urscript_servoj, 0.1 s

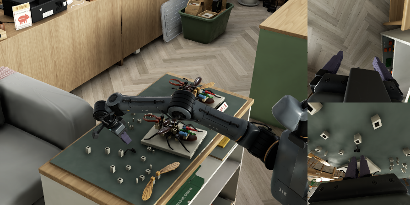R joints 124 34 134 53 21 89 -40, 368 -716 929, -50 7 -86, 5 -99 -11, 13. L joints 23 -10 -37 90 13 -115 26, 462 -37 707, 0 0 -100, 0 -100 0, 94. Torso joints 246. Base. Camera 1135 634 2110, -47 -70 -54, -84 55 2
servoj([2.1683, 0.5931, 2.3303, 0.9293, 0.3730, 1.5452, -0.6903]) # right
rq_move(220) # right
servoj([0.3928, -0.1825, -0.6421, 1.5779, 0.2274, -2.0088, 0.4515]) # left
rq_move(0) # left
set_torso([0.246])
set_base([0.000, 0.000, 0.0000])

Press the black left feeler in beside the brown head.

servoj([2.3461, 0.6562, 2.3105, 1.0581, 0.4166, 1.3848, -0.7047]) # right
servoj([0.3928, -0.1824, -0.6434, 1.5781, 0.2275, -2.0091, 0.4525]) # left
set_base([0.000, 0.000, 0.0003])
